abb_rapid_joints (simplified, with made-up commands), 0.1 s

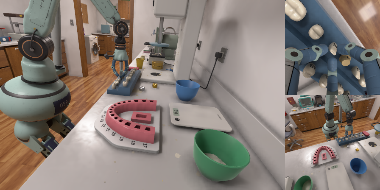R joints -21 9 122 -5 41 -85, 347 136 61, 0 0 -100, -34 94 0, 19, tips 0 -18 146, 15 8 146, -15 8 146. Torso joints 244. Base. Camera 557 -659 326, -8 90 -43, 99 12 7
MoveAbsJ [-21.0,9.2,121.9,-5.3,40.5,-85.3], v10, fine, tool0;
g_MoveTo 18.9;
Set_thumb [0.0,-17.5,146.2];
Set_index [15.2,8.4,146.2];
Set_middle [-15.2,8.4,146.2];
Set_torso [244.2];
Set_base [0.0,0.0,0.0];

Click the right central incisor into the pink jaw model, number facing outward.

MoveAbsJ [-20.8,10.8,122.6,-5.6,38.1,-85.1], v100, fine, tool0;
g_MoveTo 19.8;
Set_thumb [0.0,-17.7,146.2];
Set_index [16.1,9.5,146.5];
Set_middle [-16.1,9.5,146.5];
